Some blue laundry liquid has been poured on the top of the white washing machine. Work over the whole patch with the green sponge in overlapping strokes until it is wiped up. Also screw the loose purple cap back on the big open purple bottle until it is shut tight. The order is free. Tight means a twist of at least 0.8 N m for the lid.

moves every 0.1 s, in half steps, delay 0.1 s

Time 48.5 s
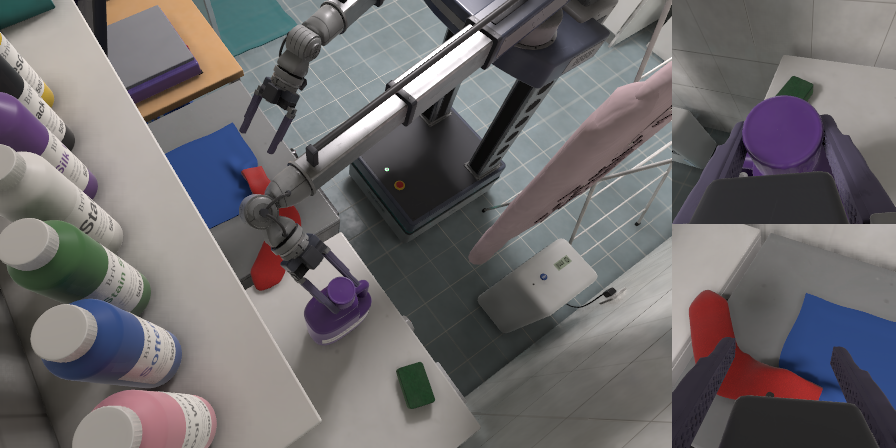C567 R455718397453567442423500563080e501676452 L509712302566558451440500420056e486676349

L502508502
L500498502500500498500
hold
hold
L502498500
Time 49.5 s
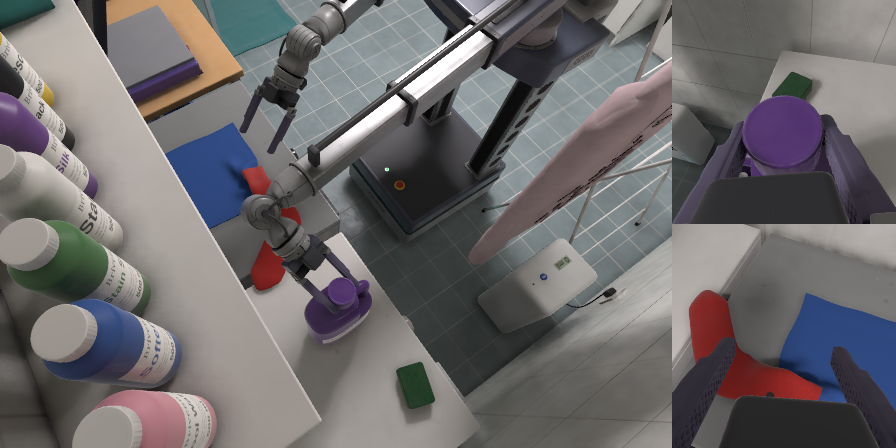C567 R455717397453567442423500563080e501676452 L509713302564559451440500420056e487676349

L500504498504520501500
L498504496502540502500
L496506497502560502500
L493506495504574501500
L491506495504582501500
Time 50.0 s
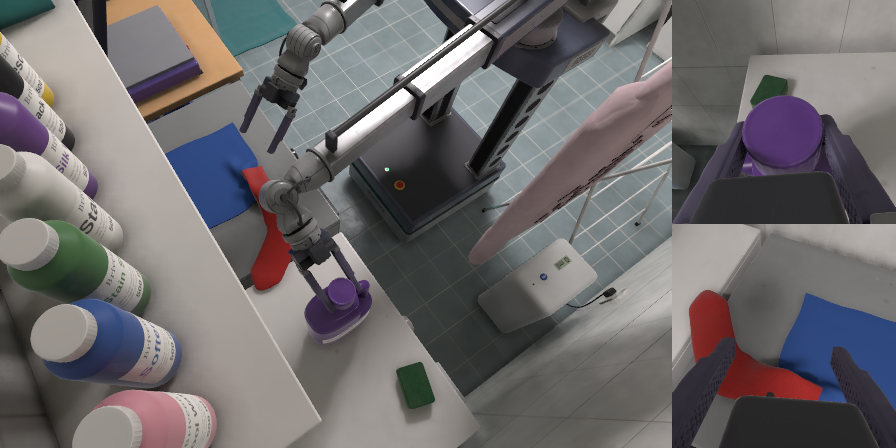C567 R455717397453567442423500563080e501676452 L508713301547559435419500441056e495676357

L491506495504586501500
L490506497504586499500
L488506500504584499500
L488506502504584499500
L488506503504582499500
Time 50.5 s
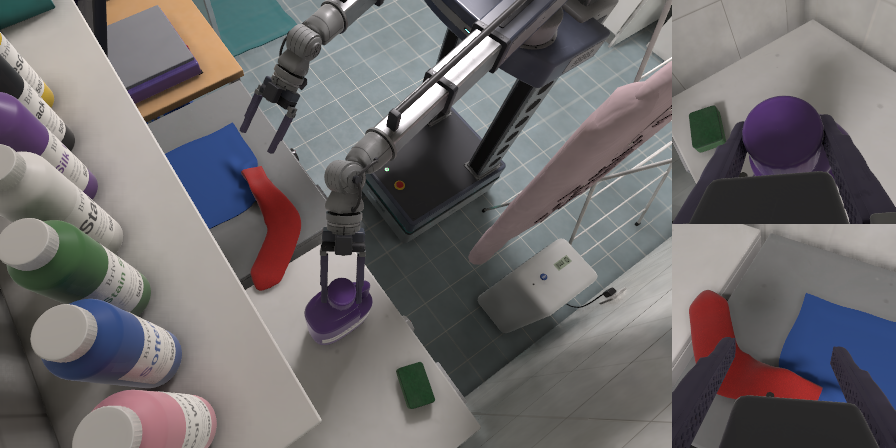C567 R455717397453567442423500563080e501676452 L506713300493559420400499508056e524676368

L488506503504576499500
L490506503504570498500
L491506505504568498500
L491506505504568498500
L491506507502572498500
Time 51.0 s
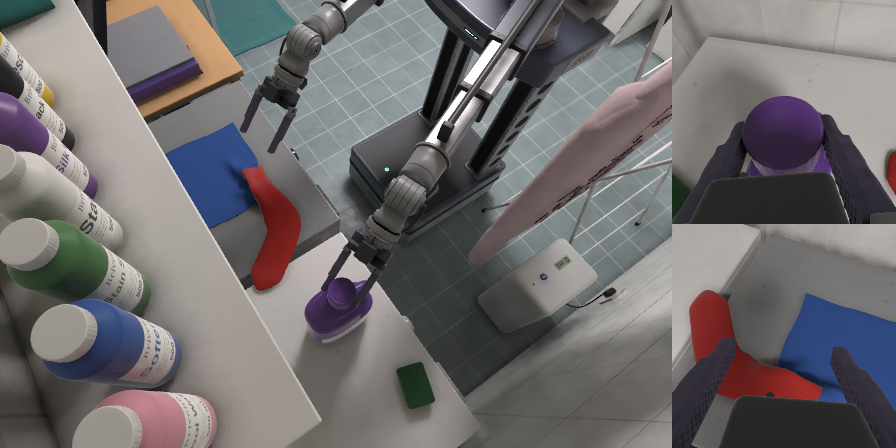C567 R455717397453567442423500563080e501676452 L504713301448560439424499565056e548676361

L491506509502578498500
L491504509502584498500
L493504511502586498500
L495504511500586498500
L496504513500586498500
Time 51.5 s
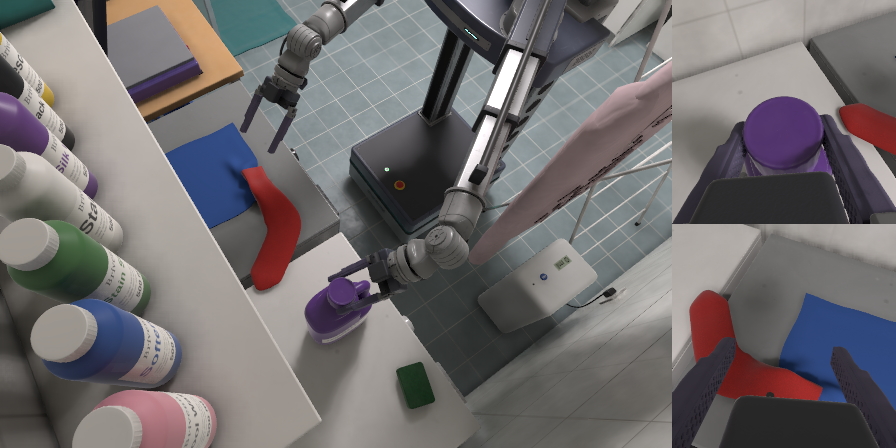C567 R455717397453567442423500563080e501676452 L502713303421560485481499598056e561676339

L498504512500586498500
L500502512500584498500
L501502510500574498500
L501502508498560498524
L501502506498540498500
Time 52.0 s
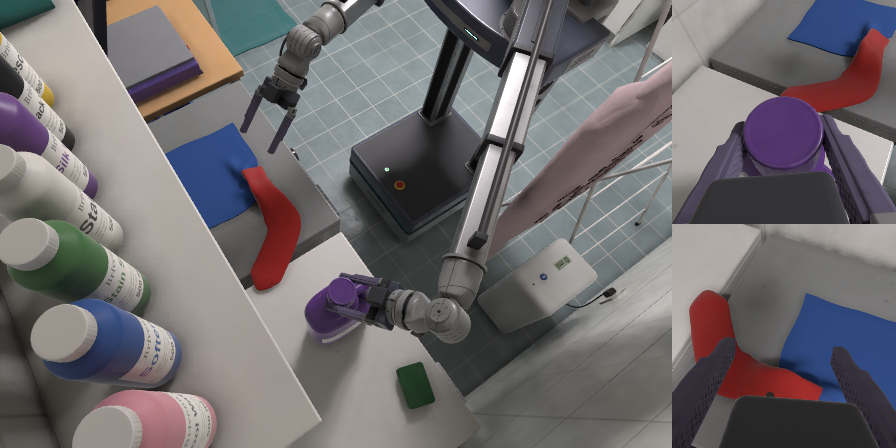C567 R455717397453567442423500563080e501676452 L503713306429559537546499589056e558676308

hold
hold
hold
hold
hold
